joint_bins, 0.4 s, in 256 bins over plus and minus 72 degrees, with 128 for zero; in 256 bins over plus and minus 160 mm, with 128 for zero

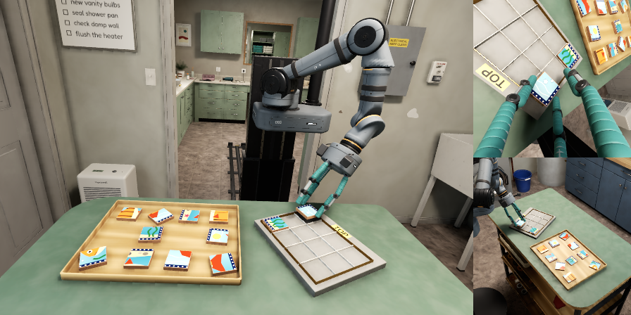R joints 18 -70 52 124 136 -44 96, 459 28 66, 22 -54 -81, 31 -75 58, 66. Torso joints 870. Base. Camera 1117 -240 475, -93 6 -37, 4 100 6

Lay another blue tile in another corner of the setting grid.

129 127 133 126 125 130 131 126 128 128 128 128
